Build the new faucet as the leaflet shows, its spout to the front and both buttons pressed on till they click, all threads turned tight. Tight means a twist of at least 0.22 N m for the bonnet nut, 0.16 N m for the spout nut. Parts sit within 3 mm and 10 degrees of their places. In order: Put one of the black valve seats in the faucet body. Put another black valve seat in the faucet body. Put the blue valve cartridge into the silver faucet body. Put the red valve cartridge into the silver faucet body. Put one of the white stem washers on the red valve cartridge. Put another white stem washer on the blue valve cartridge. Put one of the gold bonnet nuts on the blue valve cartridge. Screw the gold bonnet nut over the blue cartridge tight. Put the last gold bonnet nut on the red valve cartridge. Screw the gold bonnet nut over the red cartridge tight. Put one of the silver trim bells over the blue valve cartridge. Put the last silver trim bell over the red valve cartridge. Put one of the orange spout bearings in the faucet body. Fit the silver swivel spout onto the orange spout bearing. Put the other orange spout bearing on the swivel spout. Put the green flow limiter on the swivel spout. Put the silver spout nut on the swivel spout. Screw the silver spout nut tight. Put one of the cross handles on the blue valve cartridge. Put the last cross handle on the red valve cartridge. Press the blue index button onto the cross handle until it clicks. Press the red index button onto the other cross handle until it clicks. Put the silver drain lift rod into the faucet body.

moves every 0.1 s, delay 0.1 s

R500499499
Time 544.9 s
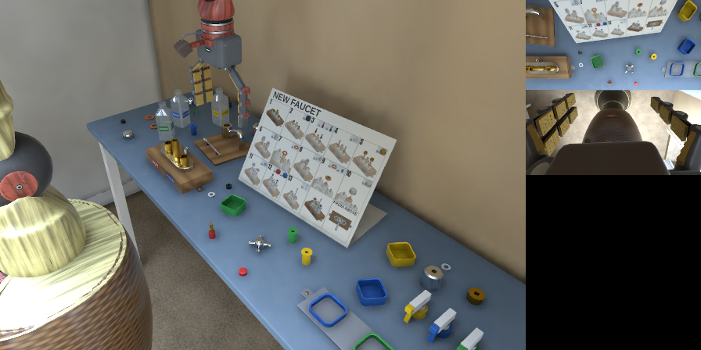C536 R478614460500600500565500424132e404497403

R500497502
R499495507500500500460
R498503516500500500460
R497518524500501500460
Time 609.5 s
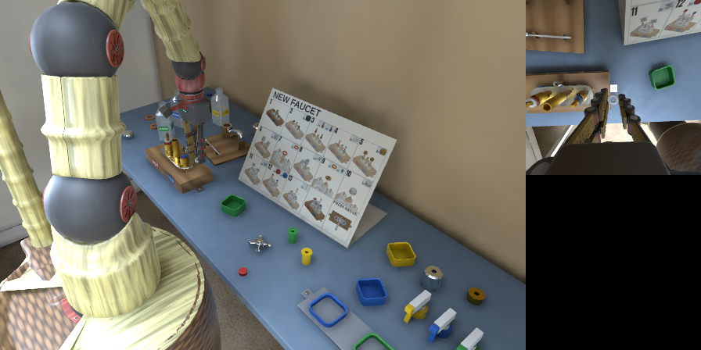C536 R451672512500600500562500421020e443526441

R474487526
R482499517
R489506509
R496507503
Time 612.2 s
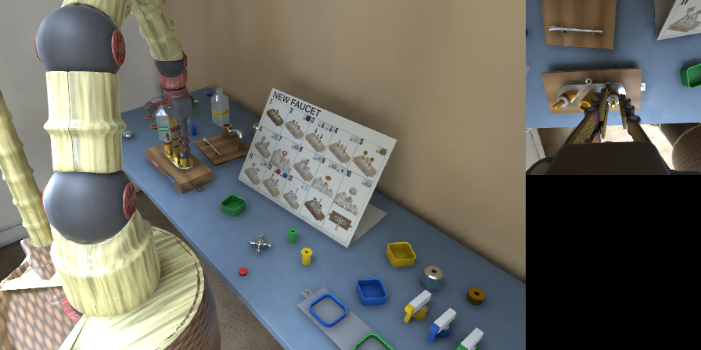C536 R439678525501600501562500421020e437533450

hold
R500493499
R501484498
R506472495
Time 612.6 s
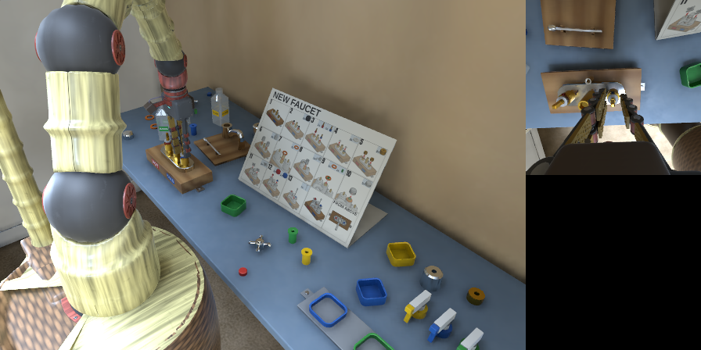C536 R439678525501600501562500421027e437533450

R515463489
R526462482500500500529
R537468475
R544478470
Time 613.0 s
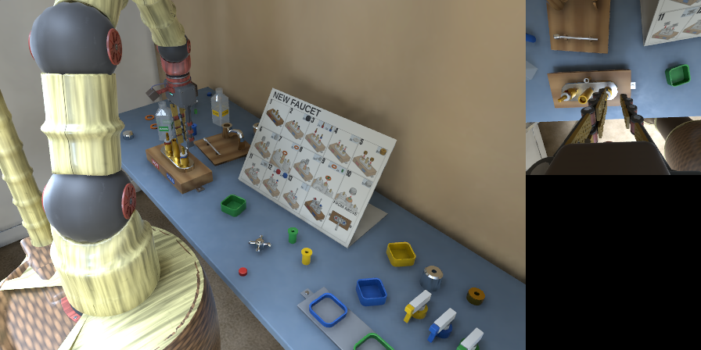C536 R445666521501600502562501421027e440525442

R548486468
R549492467
R549496467
R549499467
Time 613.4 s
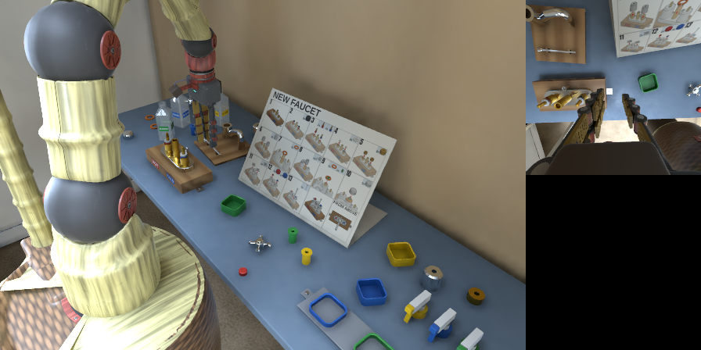C536 R463659509500600502562501421039e447519432

R549500467
R549500467
R550499467
R550499467
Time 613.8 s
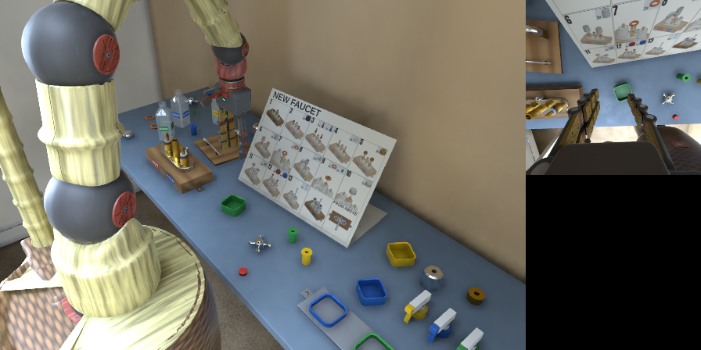C536 R483659497500600502562501421056e455517425

R550500467499500500500
R549499467
R550500467
R550499467
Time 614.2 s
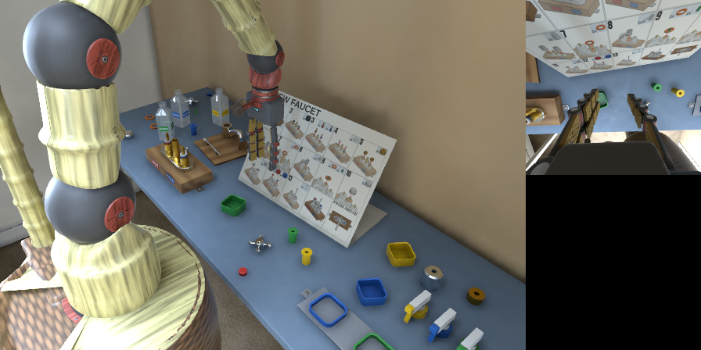C536 R503660484499600501562501421056e464516419

R550500467
R550499467
R550500467
R550499467
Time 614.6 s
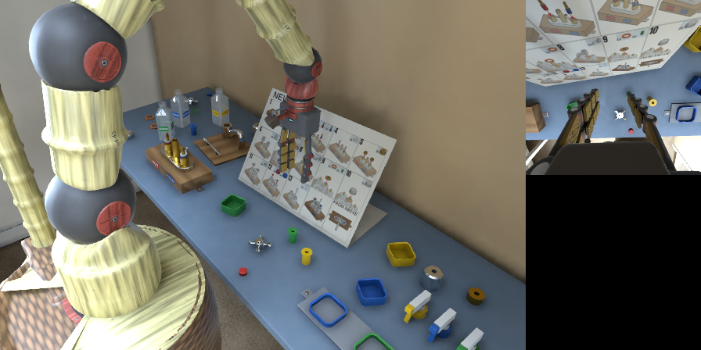C536 R523660471499600501562501421056e473517414

R550500467
R550499468
R550500467
R550499468
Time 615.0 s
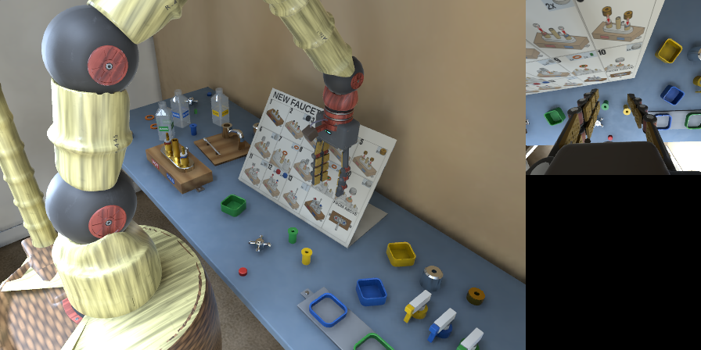C536 R543660458499600501562501421056e482519410

R550500467
R550500467
R550499467499500499500
R549499468
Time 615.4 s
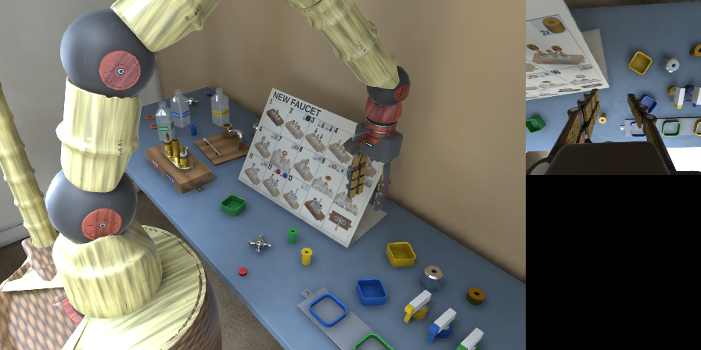C536 R563660445499600501562501421056e493523405

R549500468
R549501468
R549503468
R548505469
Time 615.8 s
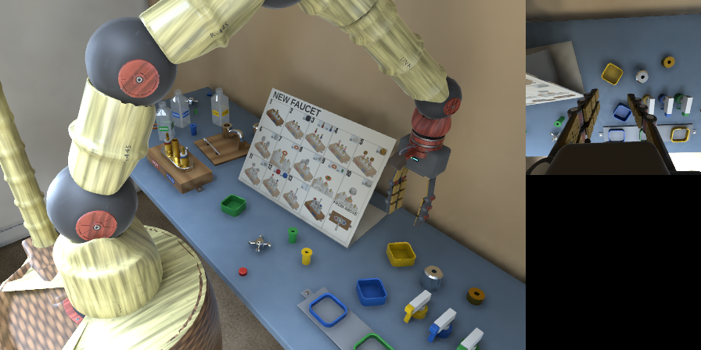C536 R584661432499600501562501421056e504529400

R548509469
R546513470
R545518471
R541526473
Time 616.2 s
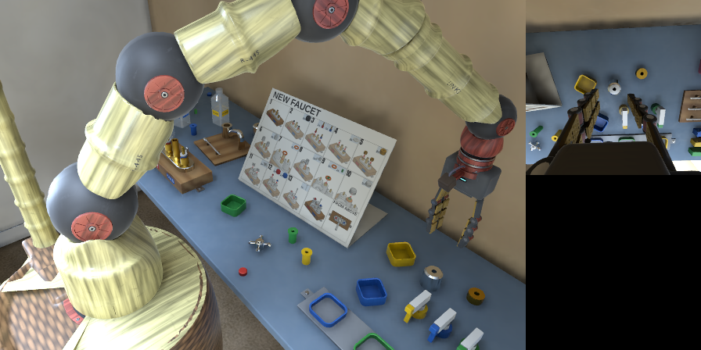C536 R604665419499600501562501421056e517540395

R536534476
R528540482
R519540488
R509536494
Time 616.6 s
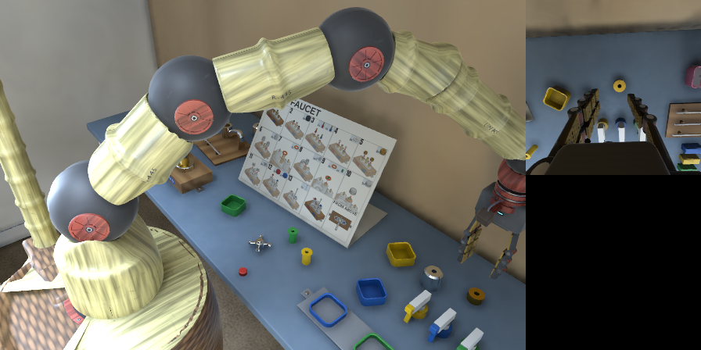C536 R619678409499600501562501421056e529555391

R502527498
R499517500
R498510500
R498505500
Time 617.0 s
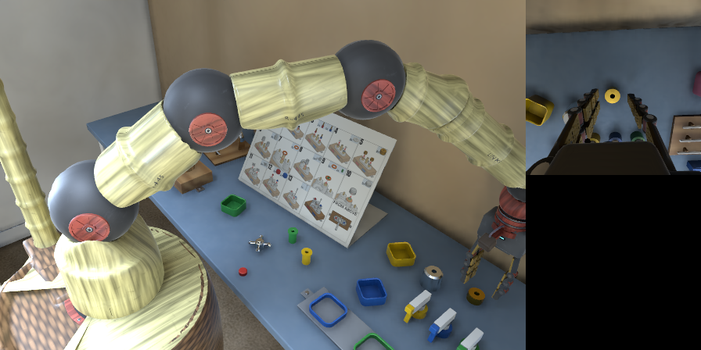C536 R622690407500600500562500421056e534564391

hold
hold
hold
R499498501
R499499501500500500489
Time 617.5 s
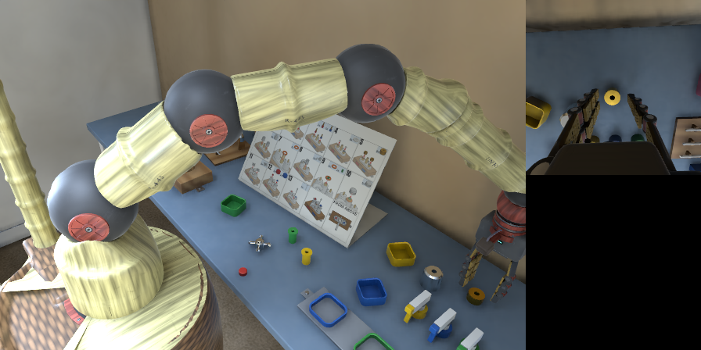C536 R622692407500600500562500421056e534565391

R497504500
R496510500
R496513500
R498511500
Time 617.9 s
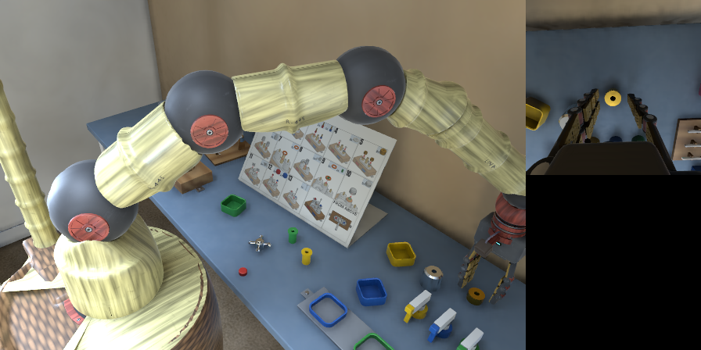C536 R621694407500600500562500421056e534567391

R498506500
hold
hold
R499497500500500500481
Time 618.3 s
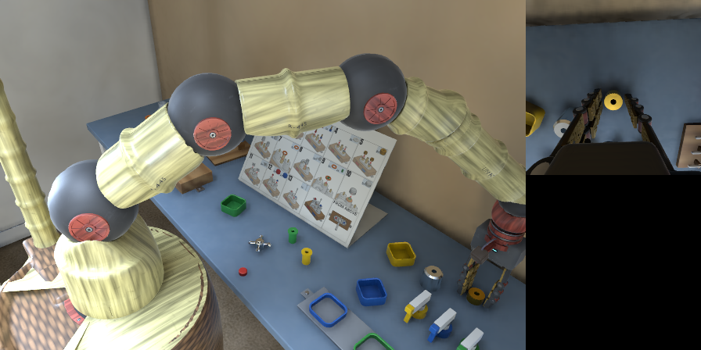C536 R621698407500600500562500421045e535569391

hold
hold
hold
hold
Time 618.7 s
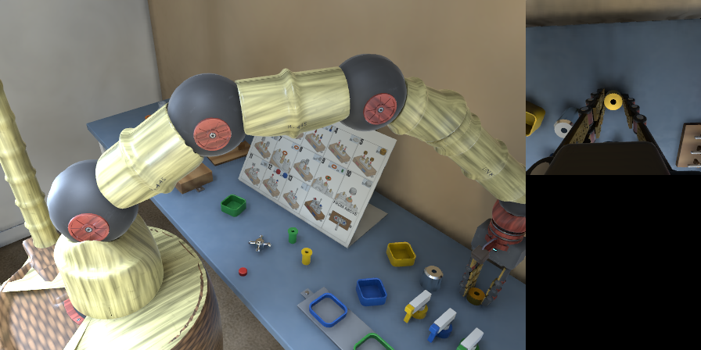C536 R621698407500600500562500421033e535569391

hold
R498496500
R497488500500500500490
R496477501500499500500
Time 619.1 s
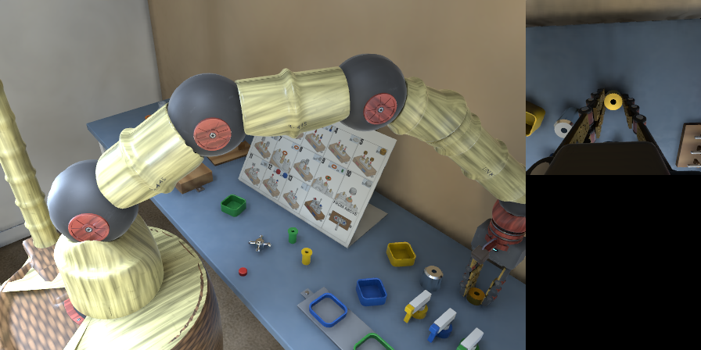C536 R621698407500600500562500421033e535569391

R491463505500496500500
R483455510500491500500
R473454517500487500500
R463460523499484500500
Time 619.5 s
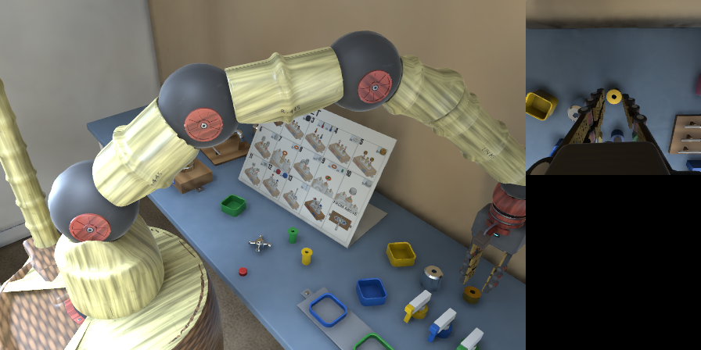C536 R618686409500600500566500425033e530559391

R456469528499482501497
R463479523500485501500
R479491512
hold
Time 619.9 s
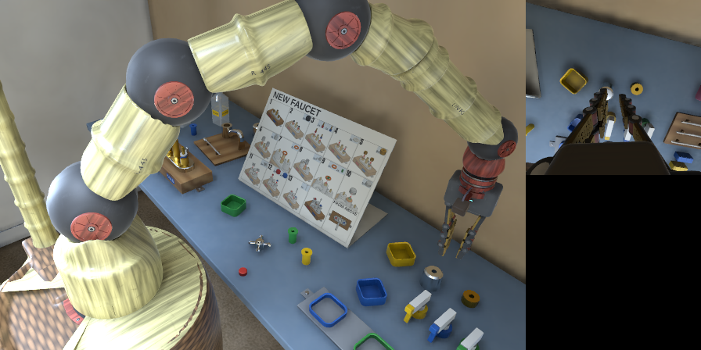C536 R603673419501600500581499441023e519543396

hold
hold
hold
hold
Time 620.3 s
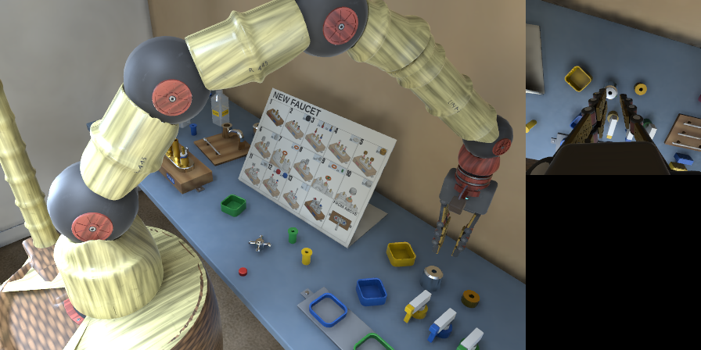C536 R603673419500600500582500443026e519543396

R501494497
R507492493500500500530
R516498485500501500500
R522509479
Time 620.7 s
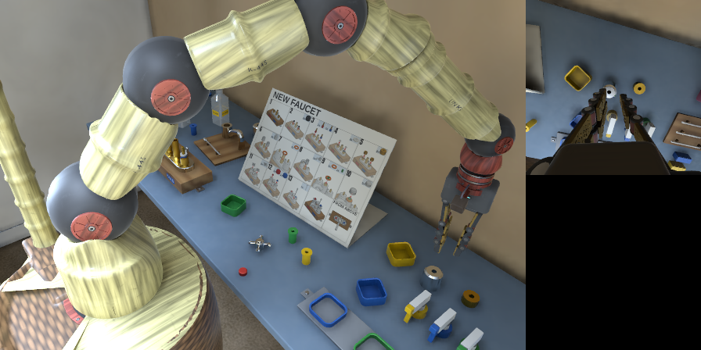C536 R604672418500600500582500443026e519543395

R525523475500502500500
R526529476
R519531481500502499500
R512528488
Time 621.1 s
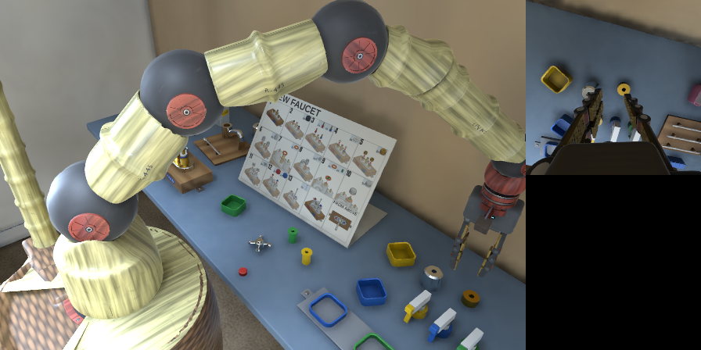C536 R614680409499600500581501441047e527553391

R504522494
R501516497
R499510499
R499506500
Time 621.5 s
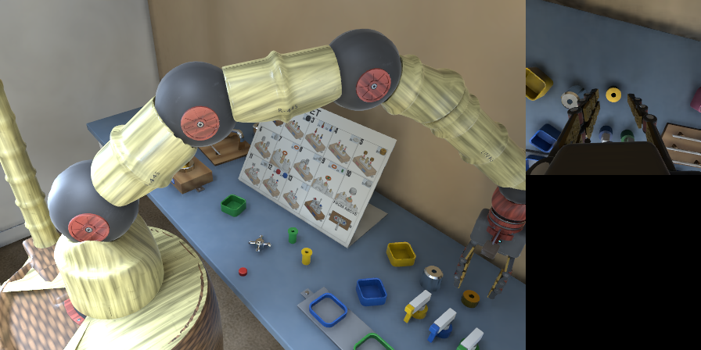C536 R618690406500600500580501440056e531560390

hold
hold
hold
hold
hold
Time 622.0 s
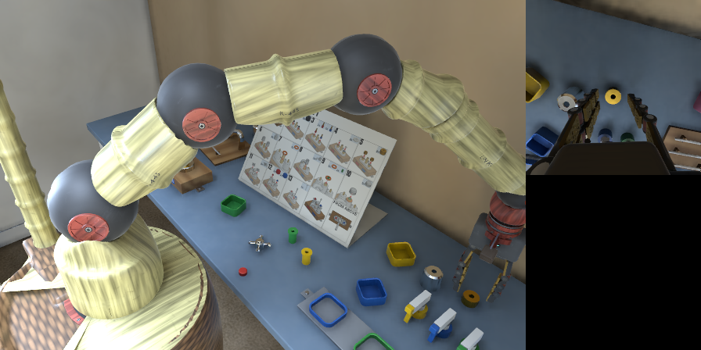C536 R618692405500600500580500440056e532562390

R498498501
R497498501
hold
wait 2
R499504499499500500489
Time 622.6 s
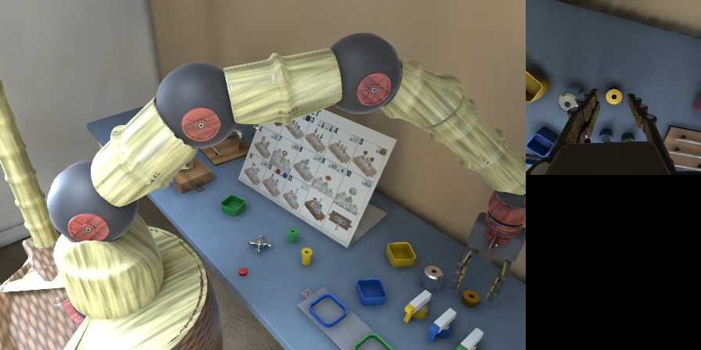C536 R617692406500600500580500440056e532561390

R498511499
R498515499
R498512499
R499506499
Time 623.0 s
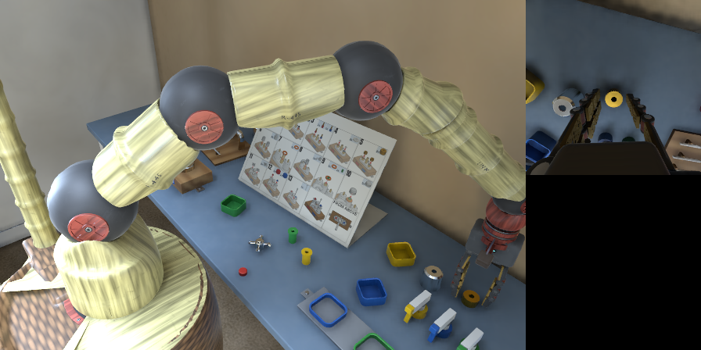C536 R617697405500600499580500440047e533564390

hold
hold
R498497501500500500481
R498498501
hold
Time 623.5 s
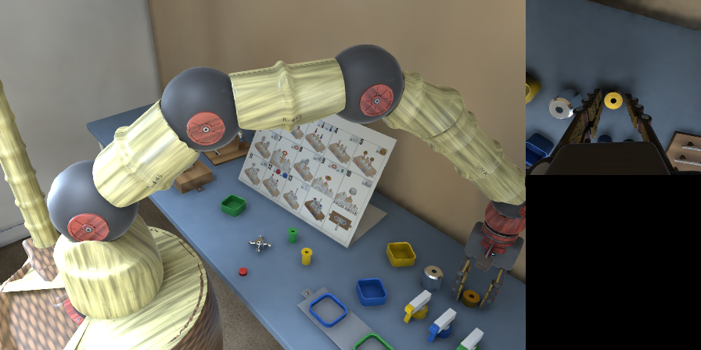C536 R617698405500600499580500440045e533565390

hold
hold
hold
hold
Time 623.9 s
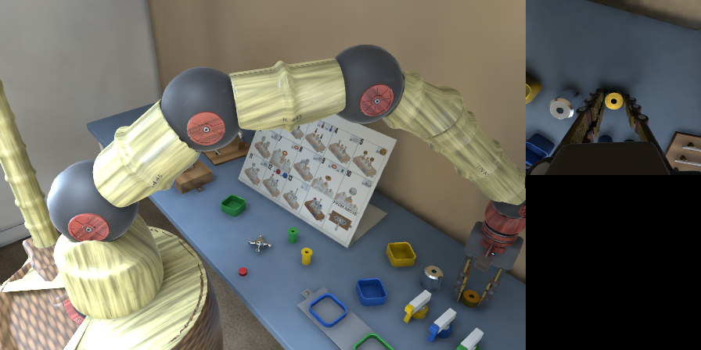C536 R617698406500600499580500440034e533566390

hold
hold
R498498500500500500490
R498496500
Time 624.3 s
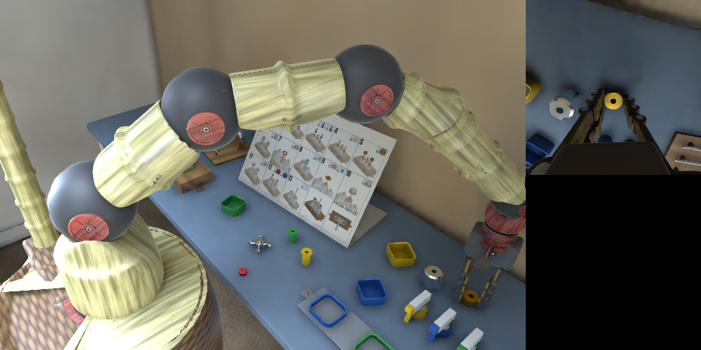C536 R617698405500600499580500440033e533565390

R498488500
R497477502
R490465506500496499500
R480458512500491500500
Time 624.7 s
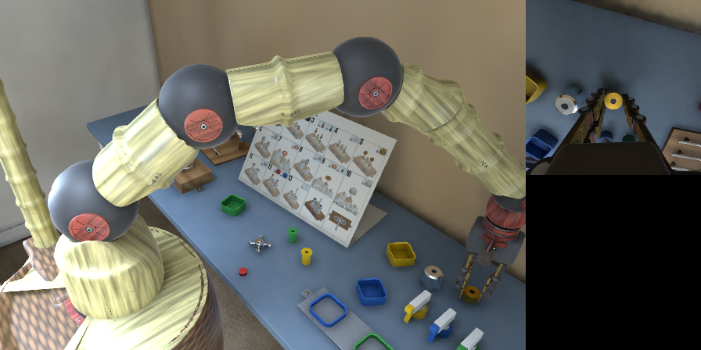C536 R617693406500600500580500440032e532563390

R468458520500487500500
R460464526500485501500
R454474530500484501500
R453480531500483501500
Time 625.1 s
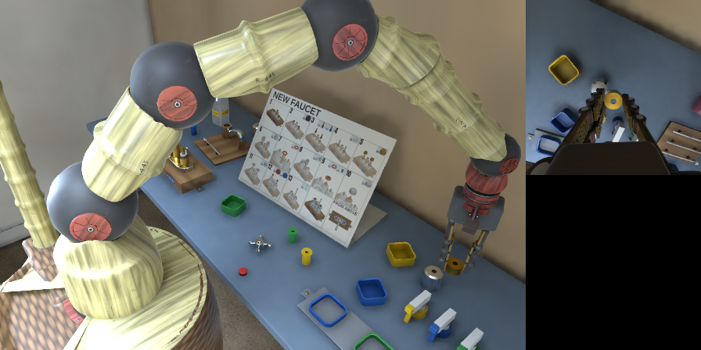C536 R604678414501600500590499456032e522547393

R451486532500484501500
R450489533500484501500
R449492533500484501500
R449492533500483501500
